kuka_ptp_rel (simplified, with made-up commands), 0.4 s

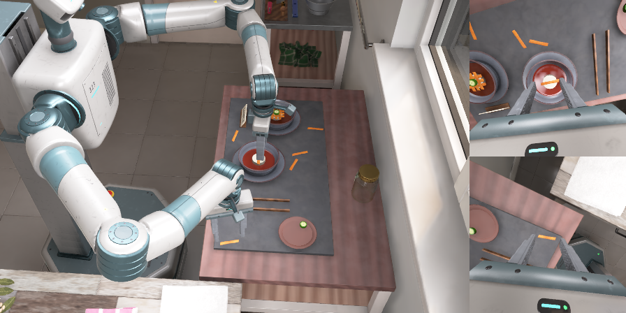R joints 95 50 -107 116 -93 77 -44, 538 -267 68, 0 0 -100, -94 -33 0, 64. L joints 91 23 -99 99 89 -81 74, 597 65 84, 0 0 -100, -2 -100 0, 62. Torso joints 591. Base. Camera 677 -1031 1255, -10 66 -74, 99 14 -1

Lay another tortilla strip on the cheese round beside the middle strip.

R: PTP_REL {A1 -0.28, A2 -0.02, A3 -0.12, A4 -0.05, A5 -0.31, A6 -0.23, A7 0.04}
L: PTP_REL {A1 0.31, A2 0.44, A3 0.44, A4 -5.33, A5 1.25, A6 -0.65, A7 -21.31}
SET_torso({t1 3.0})
